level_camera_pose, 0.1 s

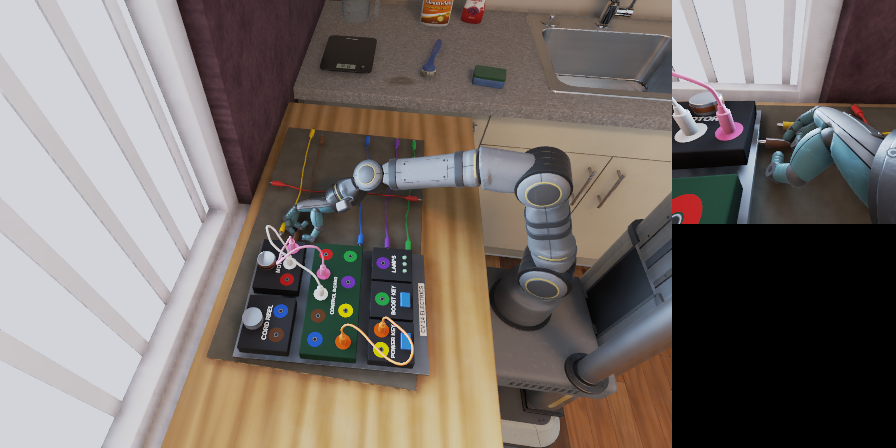R -90 715 514, -35 74 -57, -86 0 52, 10, tips 15 23 90, 14 56 91, 5 37 62. Base. Camera 1623, 0 79 61, 100 1 0
R478679379465574443414500552010t500500500i500500500m500500500 B500500500

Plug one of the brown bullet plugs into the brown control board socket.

R478679378465574443414500552004t500505500i501495500m501500500
